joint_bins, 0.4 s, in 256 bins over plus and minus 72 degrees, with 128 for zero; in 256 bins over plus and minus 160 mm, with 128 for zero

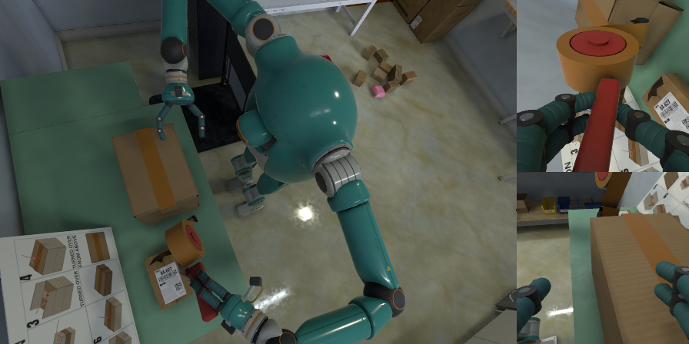R joints 84 88 -77 139 107 -17 63, 359 -62 236, 20 84 -50, 98 -17 10, 99, tips 0 -59 145, 12 57 147, -12 58 147. L joints 0 84 22 105 136 -59 -51, 439 346 284, 45 -77 -45, -30 34 -89, 16, tips 0 19 146, 12 -14 146, -12 -15 145. Torso joints 467. Base. Camera 416 304 931, -31 -23 -92, -90 39 21

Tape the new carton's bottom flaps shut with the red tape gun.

86 146 163 116 194 110 48 201 128 128 128 128 128 128 128 128 128 112 126 131 124 134 125 146 3 128 128 128 128 128 128 128 128 128 130 128 128 128
